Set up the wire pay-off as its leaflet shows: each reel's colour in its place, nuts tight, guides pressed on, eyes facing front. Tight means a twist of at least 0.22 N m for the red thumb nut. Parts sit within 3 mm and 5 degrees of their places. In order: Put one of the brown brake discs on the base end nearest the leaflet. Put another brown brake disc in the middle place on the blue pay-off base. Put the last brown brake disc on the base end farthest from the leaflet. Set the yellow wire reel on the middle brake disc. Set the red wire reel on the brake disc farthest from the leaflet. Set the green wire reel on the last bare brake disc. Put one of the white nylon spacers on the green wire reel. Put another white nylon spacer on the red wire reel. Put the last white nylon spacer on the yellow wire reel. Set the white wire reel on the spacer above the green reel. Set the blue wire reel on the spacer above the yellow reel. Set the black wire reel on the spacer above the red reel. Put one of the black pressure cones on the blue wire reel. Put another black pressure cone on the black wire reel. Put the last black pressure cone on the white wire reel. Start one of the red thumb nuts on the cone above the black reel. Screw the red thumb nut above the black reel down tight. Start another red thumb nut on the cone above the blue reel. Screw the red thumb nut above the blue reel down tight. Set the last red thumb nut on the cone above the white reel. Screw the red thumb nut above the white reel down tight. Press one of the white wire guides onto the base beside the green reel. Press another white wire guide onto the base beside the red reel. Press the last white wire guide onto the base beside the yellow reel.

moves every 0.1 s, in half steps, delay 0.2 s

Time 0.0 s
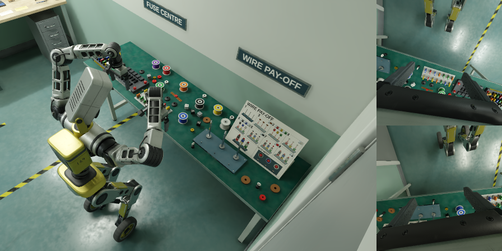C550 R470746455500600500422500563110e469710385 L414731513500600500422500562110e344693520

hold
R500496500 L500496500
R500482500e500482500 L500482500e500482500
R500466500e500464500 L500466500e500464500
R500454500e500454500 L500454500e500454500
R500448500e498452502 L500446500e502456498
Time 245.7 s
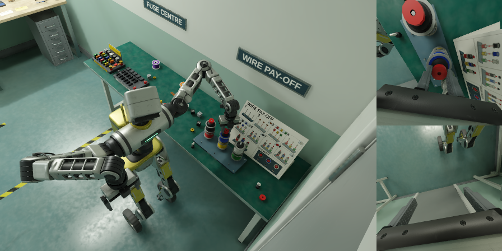C550 R448724346500600500572500570110e379687354 L567787480500600500600500494032e530720540

L500500500500610500500
L500500500500610500500
L500500500500608500500e500508502
L500500500500608500500
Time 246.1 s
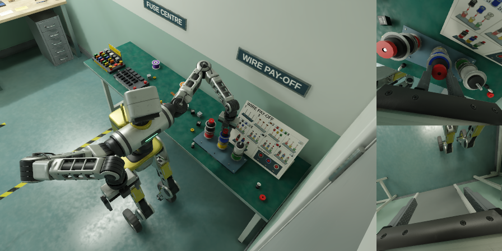C550 R448724346500600500572500570110e379687354 L567787480500600500572500430032e530720540

L500500500500610500500
L500500500500610500500
L500500500500610500500
L500500498500610500500e502508500
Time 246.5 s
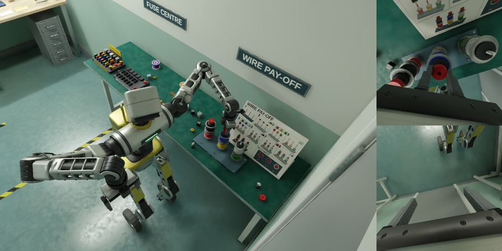C550 R448724346500600500572500570110e379688354 L567787480500600500499500400032e529721540

L500500498500610500500
L500500498500610500500
L500500498500610500500
L500500498500610500500e502508500
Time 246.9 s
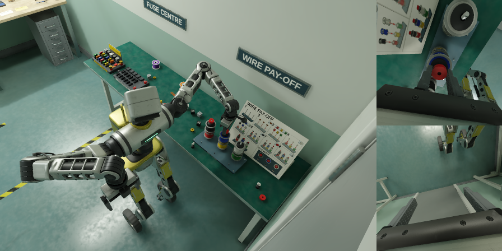C550 R448724346500600500572500570110e379688354 L567787480500600500420500439032e529722541

L500500498500610500500
L500500498500610500500
L500500498500610500500
L500500498500608500500
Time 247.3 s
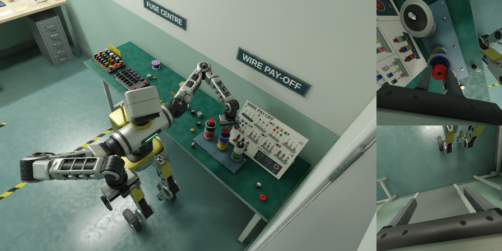C550 R448724346500600500572500570110e379688354 L567787480500600500401500516032e530722541

L498500498500608500500e502508500
L498500498500610500500
L498500498500610500500
L498500498500610500500
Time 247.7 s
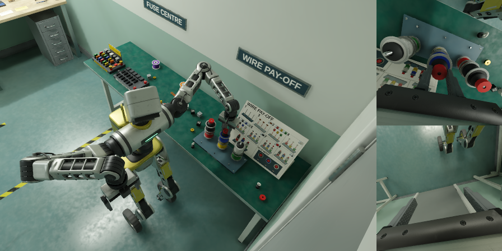C550 R448724346500600500572500570110e379687354 L567787480500600500435500576032e530723541

L498500498500610500500
L498500498500610500500e500508502
L498500498500610500500
L498500500500604500500
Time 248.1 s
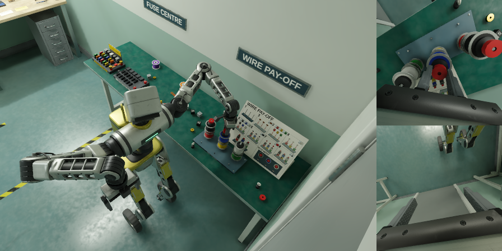C550 R448724346500600500572500570110e379687354 L567787480500600500510500600032e530724541

L498500500500576500500
L498500500500544500513
L498498500500520500500
hold
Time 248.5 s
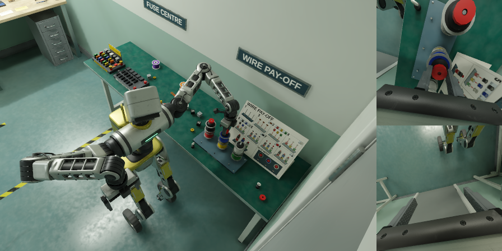C550 R448724346500600500572500570110e379687354 L567788480500600500570500572046e530724541

hold
hold
L500500500500454500500
L500500500500408500500e500500500
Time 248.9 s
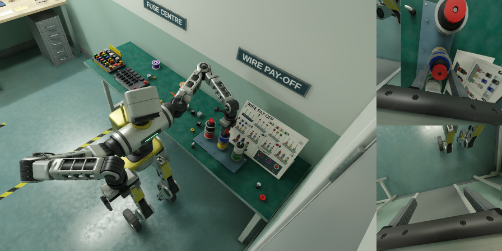C550 R448724346500600500572500570110e379687354 L567787480500600500572500570045e530724541

L500500500500388500500
L500500500500388500500
L500500500500388500500e500500500
L502500500500388500500
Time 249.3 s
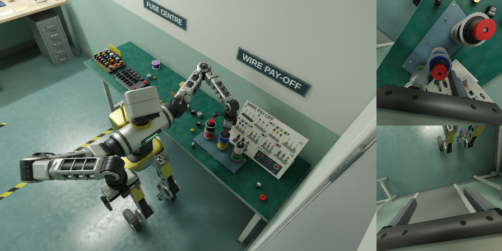C550 R448724346500600500572500570110e379687354 L567787480500600500506500600045e530723541

L502500500500388500500
L500500500500388500500
L500500500500386500500e500500500
L500500500500386500500
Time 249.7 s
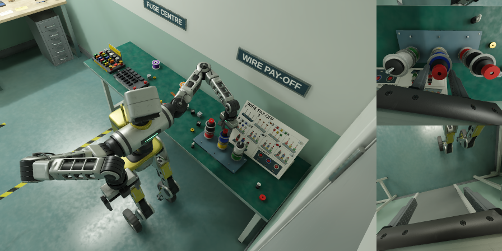C550 R448724346500600500572500570110e379688354 L567787480500600500430500572045e530723541

L500500500500388500500
L500500500500388500500
L500500500500388498500e498502502
L500502500500388500500
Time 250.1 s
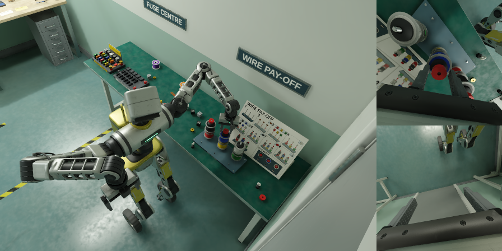C550 R448724346500600500572500570110e379687354 L567787480499600500400499496045e530722541

L500502500500388500500
L500500500500388500500
L500498500500388500500
L500500500500388500500e500500500
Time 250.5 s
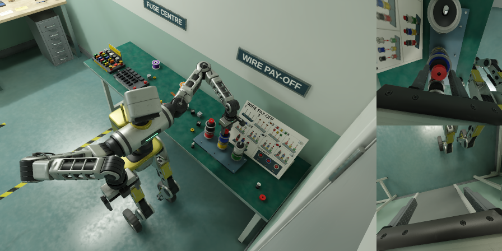C550 R448724346500600500572500570110e379687354 L567787480500600500435500424045e530721541

L500500500500388500500
L500500500500388500500
L500500500502388500500
L500500500500388500500e500500500
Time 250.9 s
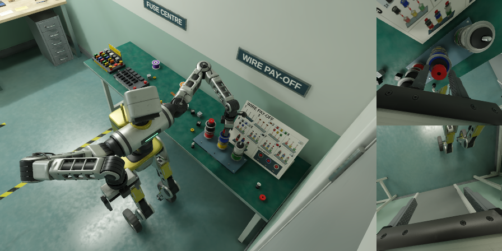C550 R448724346500600500572500570110e379687354 L567787480500600500512500401045e529721541

L500502500500388500500
L500500500500388500500
L500500500500388500500
L500500500500388500500e500500500
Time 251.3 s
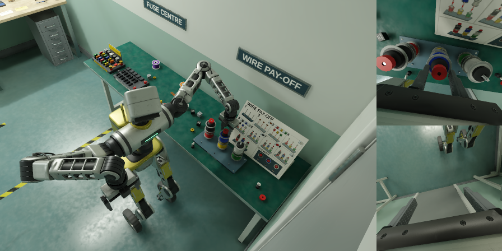C550 R448724346500600500572500570110e379687354 L567787480500600500581500442045e530720540

L500500500500388500500
L500500500500396500500
L500500500500434500500
L500500500500474500500
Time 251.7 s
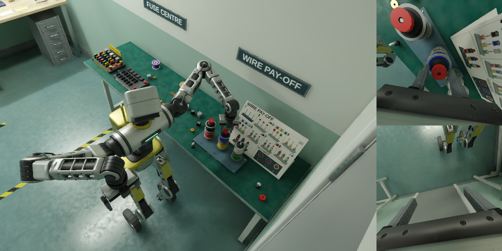C550 R448724346500600500572500570110e379687354 L567787480500600500597500525045e530719540

hold
L500500500500500502460
L500500500500502502460
L500500500500502500468
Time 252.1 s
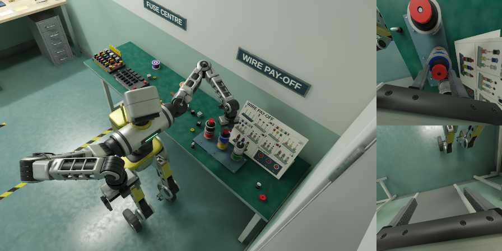C550 R448724346500600500572500570110e379687354 L567787480500600500595500530032e530719540

hold
L500500500500508500500
L500500500500544500500
L500500500500584500500
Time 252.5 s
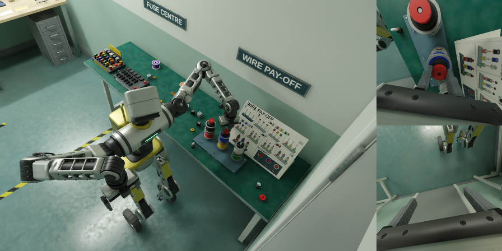C550 R448724346500600500572500570110e379687354 L567787480500600500596500527032e530719540

L500502500500606500500e500508502
L500502500500610500500
L500502500500610500500
L500502500500610500500
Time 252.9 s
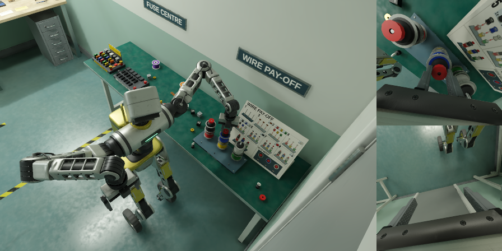C550 R448724346500600500572500570110e379688354 L567787480500600500591500459032e530720540

L500502500500610500500e500508502
L500500500500608500500
L500500500500608500500
L500500500500610500500
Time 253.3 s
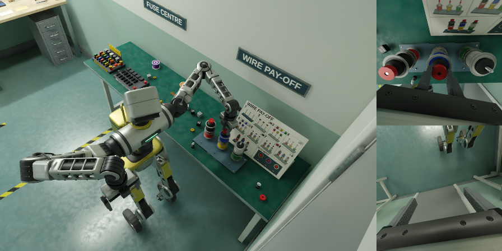C550 R448724346500600500572500570110e379688354 L567788480500600500524500403032e530721540

L500500500500610500500
L500500500500610502500e502508502
L500502500500610500500
L500502500500610500500
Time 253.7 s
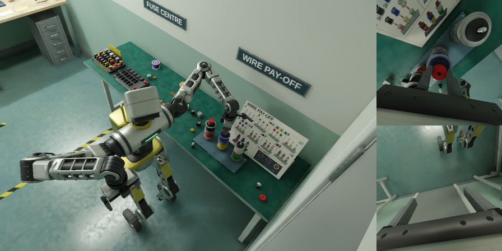C550 R448724346500600500572500570110e379687354 L567788480500600500455500411032e530721541

L500502500500610500500
L500502500500610500500
L500500500500610500500e502508498
L500500500500608500500
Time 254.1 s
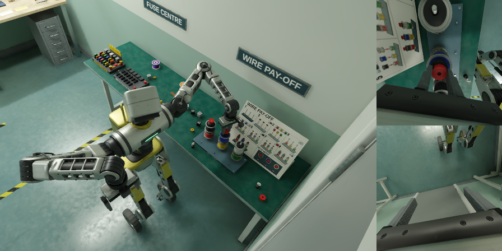C550 R448724346500600500572500570110e379687354 L567788480500600500404500471032e530721541

L500500500500608500500
L500500500500610500500
L500500500500610500500e502504498
L500500500500610500500
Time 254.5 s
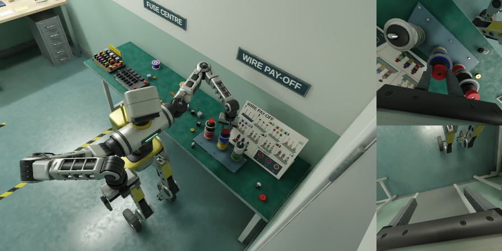C550 R448724346500600500572500570110e379687354 L567788480500600500413500549032e530722541

L500500500500610500500
L500502500500610500500e502504498
L500502500500610500500
L500502500500610500500
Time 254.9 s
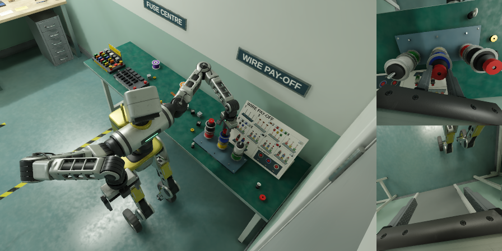C550 R448724346500600500572500570110e379687354 L567788480500600500486500599032e530723541

L500500500500608500500e500508502
L500500500500604500500
L500500500500576500500
L500500500500544500513
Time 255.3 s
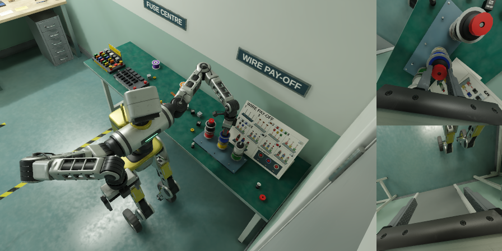C550 R448724346500600500572500570110e379687354 L567788480500600500552500585032e530724541

L500500500500518500500
L500498500
L500498500500500500500
hold
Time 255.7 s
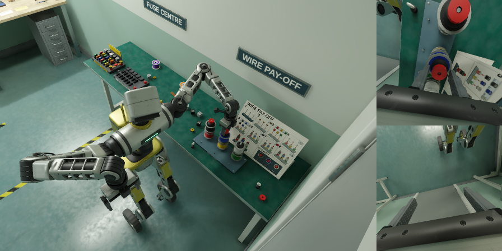C550 R448724346500600500572500570110e379687354 L567788480500600500568500573045e530724541

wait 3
L500500500500456500500
L500500500500410500500
L500500500500392500500
L500502500500392500500e502504498
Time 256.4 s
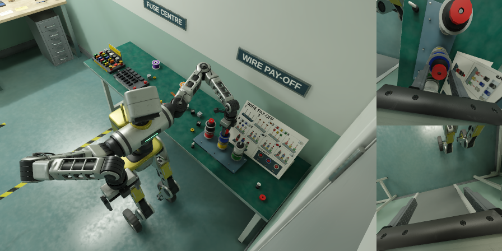C550 R448724346500600500572500570110e379687354 L567787480500600500550500586045e530723541

L500502500500390500500
L500500500500390500500
L498500500500390500500
L498500500500392500500
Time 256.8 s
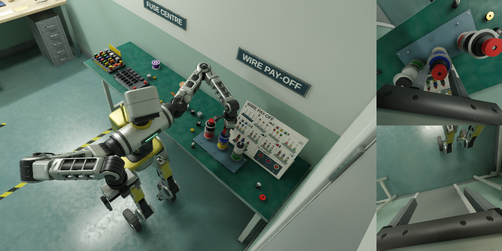C550 R448724346500600500572500570110e379687354 L567788480500600500472500596045e530723541

L500500500500392500500e500500500
L502500500500390500500
L500500500500390500500
L500500500500390500500
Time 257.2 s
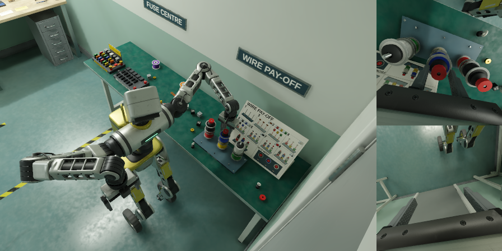C550 R448724346500600500572500570110e379688354 L567788480500600500412500547045e530723541

L500500500500390500500e500502500
L500502500500390500500
L500500500500392500500
L500500500500392500500
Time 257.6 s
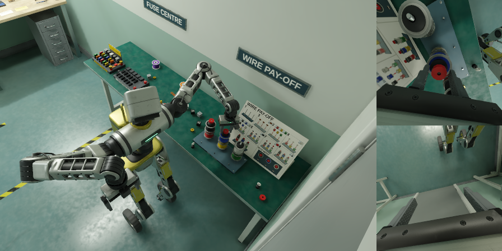C550 R448724346500600500572500570110e379688354 L567788480500600500405500468045e530722541

L500500500502390500500e502500500
L500500500502390500500
L500500500500390498500
L500502500500390498500
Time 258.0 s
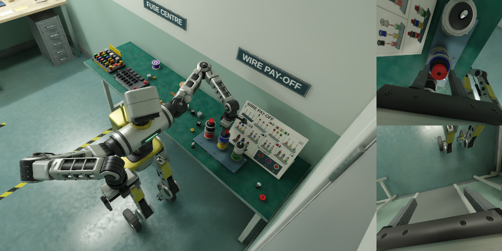C550 R448724346500600500572500570110e379687354 L567788480500600500458500409045e530722540

L500500500500392500500e500500500
L500500500500392500500
L500500500500390500500
L498500500500390500500
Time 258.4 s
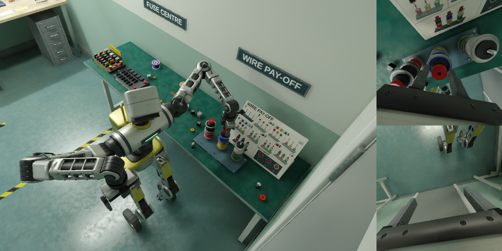C550 R448724346500600500572500570110e379687354 L567788480500600500536500407045e530721540

L500500500500390500500e500500500
L500500500500398500500
L500500498500436500500
hold
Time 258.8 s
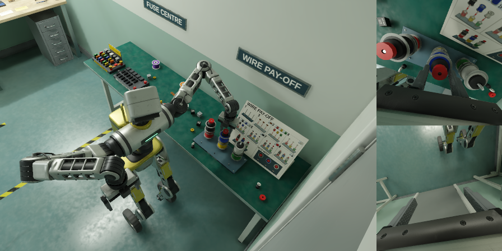C550 R448724346500600500572500570110e379688354 L567788480500600500595500470045e530720540

hold
L500500500500500500460
L500500500500500500460
L498500502500500500468
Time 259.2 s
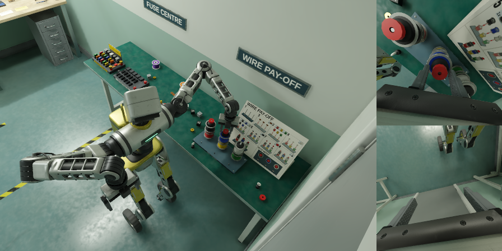C550 R448724346500600500572500570110e379688354 L567788480500600500598500479045e530720540

hold
L498500502500508500500
L498500500500546500500
L498500500500586500500
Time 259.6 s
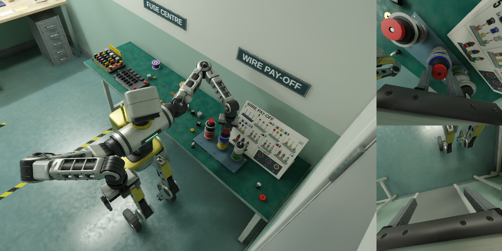C550 R448724346500600500572500570110e379688354 L567788480500600500597500478032e530720540

L500502500500606500500e500508502
L500502502500610500500
L500502500500610500500
L500502500500610500500
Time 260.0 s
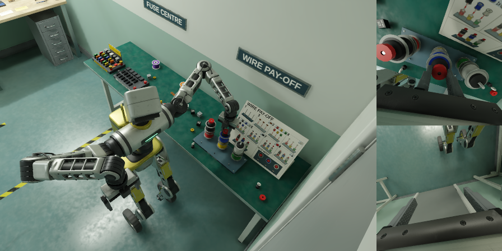C550 R448724346500600500572500570110e379688354 L567788480500600500568500426032e530721540

L500500500500610500500
L500500500500610500500e500508502
L500500500500610500500
L500500498500610500500
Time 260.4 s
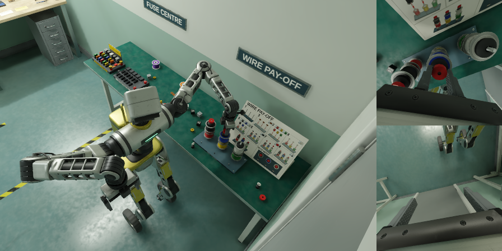C550 R448724346500600500572500570110e379688354 L567788480500600500493500400032e529721541

L500500498500610500500
L500500498500610500500
L500500498502612500500e502508502
L500502498502612500500
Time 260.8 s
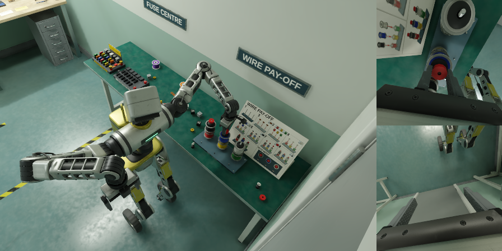C550 R448724346500600500572501570110e379687354 L567788480500600500423500436032e529721541

L498502498500610500500
L498502498500610500500
L498502498500610500500
L498502498500610500500e502508500
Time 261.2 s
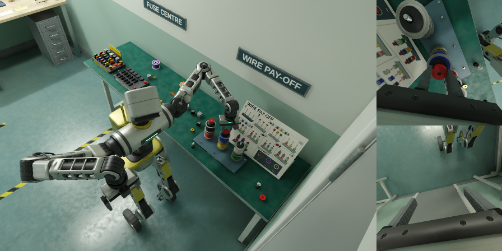C550 R448724346500600500572500570110e379687354 L567788480500600500401500512032e530722541

L498502498500610500500
L498500498500610500500
L496500498500610500500
L496500498500610500500e500506500
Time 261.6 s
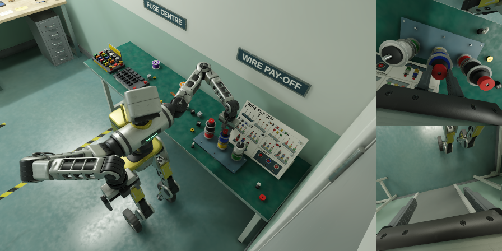C550 R448724346500600500572500570110e379687354 L567788480500600500449500586032e530723541

L496500498500612500500
L496500498500612500500
L496502500500610500500
L496502500500604500500
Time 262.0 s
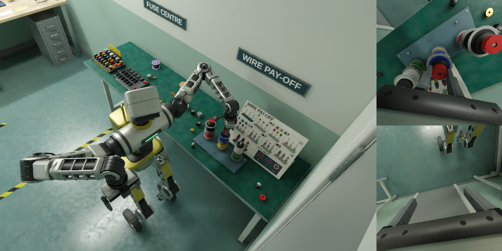C550 R448724346500600500572500570110e379688354 L567788480500600500518500598032e530723541

L496500500502576500500
L496500500502544500513e502508500
L496500500502520500500
hold
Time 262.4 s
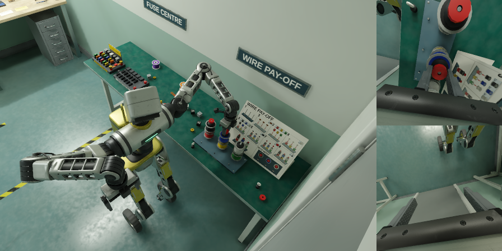C550 R448724346500600500572500570110e379688354 L567788480500600500574500568032e530724541

L500498502500500500500
hold
hold
hold
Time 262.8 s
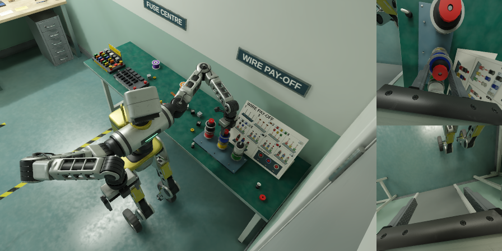C550 R448724346500600500572500570110e379688354 L567788480500600500577500564045e529724541

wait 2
L500500500500454500500
L500500500500408500500
L500500500500390500500
L500500500500388500500
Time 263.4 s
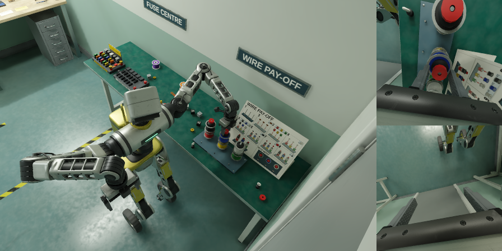C550 R448724346500600500572500570110e379688354 L567788480500600500553500585045e530724541

L500500500500388500500e500504502
L500500500500388500500
L500500498500388500500
L500502500500388500500
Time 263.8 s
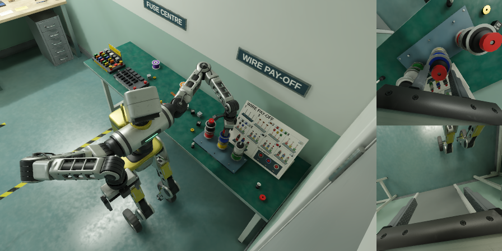C550 R448724346500600500572500570110e379687354 L567788480500600500483500599045e530723541

L500500500500388500500
L500500500500388500500e500500500
L500500500500388500500
L502500500500388500500
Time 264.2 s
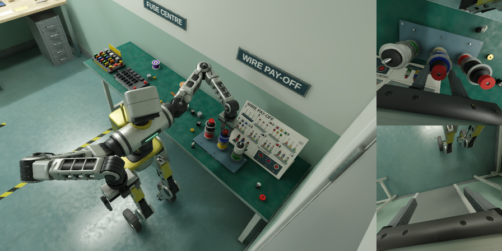C550 R448724346500600500572500570110e379687354 L567788480500600500411499545045e530722541

L502500500500388500500
L500500500502388498500e500502502
L500500500502388498500
L500500500500390500500
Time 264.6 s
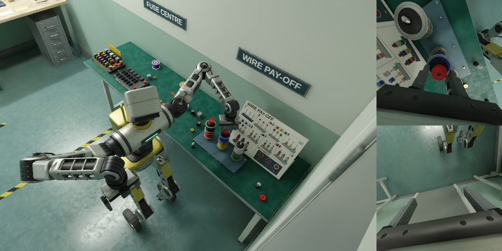C550 R448724346500600500572500570110e379687354 L567788480500600500403500475045e530722541

L500500500500390500500
L500500500500388500500
L500500500500388498500e498502502
L500500500500388498500
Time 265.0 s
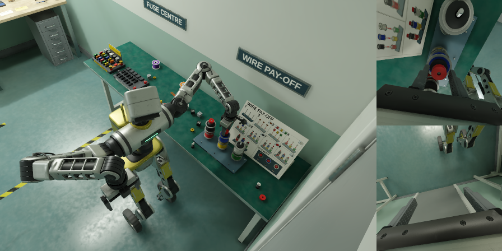C550 R448724346500600500572500570110e379687354 L567788480500600501452500412045e530721540

L500500500500388500500
L500500500500388500500
L500500500500388500500
L500500500500388500500e500500500
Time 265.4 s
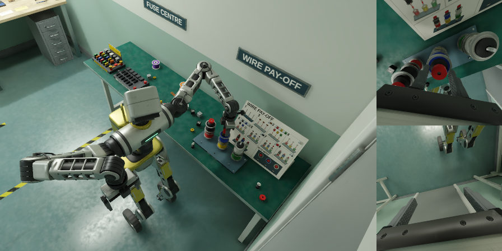C550 R448724346500600500572500570110e379687354 L567788480500600500533500405045e530721540

L500502500500388500500
L500502500500388500500
L500500500500388500500
L500500500500396500500e502502498
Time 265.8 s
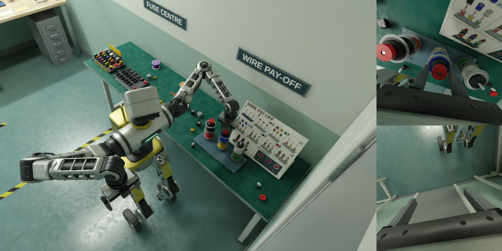C550 R448724346500600500572500570110e379688354 L567788480500600500592500460045e530720540

L500500500500434500500
hold
hold
L500500500500500500460
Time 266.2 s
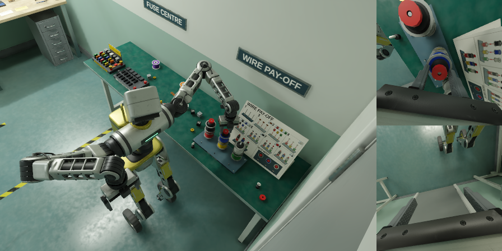C550 R448724346500600500572500570110e379687354 L567788480500600500598500519045e530720540

L500500500500500500460
L500500500500500500466
hold
L498500500500508500500
